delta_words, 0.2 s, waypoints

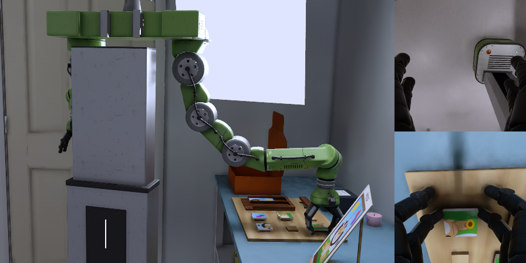R 448 529 1383, 0 100 0, -100 0 -3, 63, tips 18 -39 147, 18 39 147, -18 32 148, -18 -31 148. L -534 372 1863, 0 100 0, 97 0 -23, 126, tips 18 74 147, 18 -74 147, -18 -74 147, -18 74 147. Base. Camera 560, 0 14 99, 100 -3 0

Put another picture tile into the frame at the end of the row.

R up 1 tipaway 0 close 1t500500500i500501500m500484497r500517497 L right 0 B500500500
